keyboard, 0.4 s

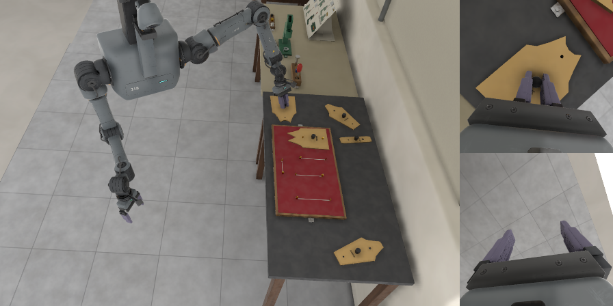R -366 1581 926, 19 98 -5, -37 3 -93, 94. L 382 1490 1583, 28 89 -35, -79 0 -62, 21. Base. Camera 2315, 4 77 63, 100 -5 0

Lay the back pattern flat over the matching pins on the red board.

L> r31 w1 x21
